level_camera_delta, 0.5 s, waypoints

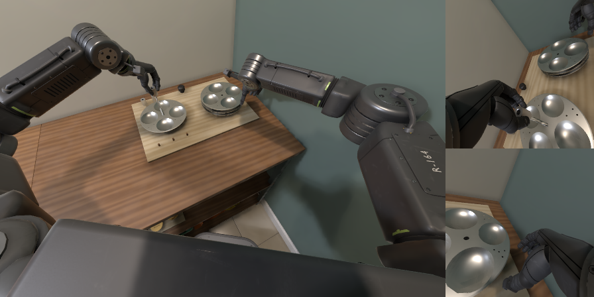R 93 423 527, -15 99 8, 47 0 88, 60, tips 13 4 105, 18 76 106, 3 76 105, -10 76 102, -23 77 91. L -237 348 471, 0 100 0, -27 0 -96, 13, tips 12 -26 104, 20 -50 104, 5 -52 105, -8 -36 47, -18 -35 43. Base. Camera 502, 0 83 55, 100 0 0

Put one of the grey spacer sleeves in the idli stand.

R501500501500500500501t500500500i500501500m500499500r500500500l500500500 L499543500494500476487t500492498i500502499m500505498r500501501l500500500 B500500500
